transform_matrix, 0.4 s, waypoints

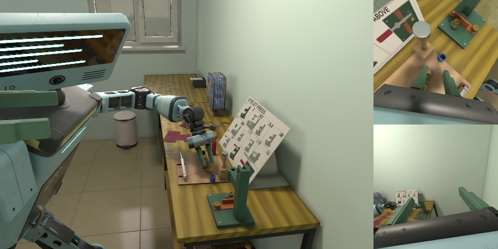R 332 -392 1317, 93 37 -7, 37 -93 2, 110. L 594 255 851, 29 -41 -86, -80 -60 2, 36. Base. Camera 512 -693 1431, -1 92 -40, 100 1 1
right matrix: 0.056 0.368 0.928 0.332 0.048 -0.930 0.366 -0.392 0.997 0.024 -0.070 1.317; gripper: 0.110
left matrix: 0.528 -0.798 0.291 0.594 -0.683 -0.602 -0.414 0.255 0.505 0.020 -0.863 0.851; gripper: 0.036
base: 0.000 0.000 0.000

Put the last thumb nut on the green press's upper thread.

right matrix: 0.056 0.368 0.928 0.332 0.048 -0.930 0.365 -0.392 0.997 0.024 -0.070 1.317
left matrix: 0.389 -0.895 0.218 0.593 -0.768 -0.446 -0.460 0.287 0.509 0.011 -0.861 0.850
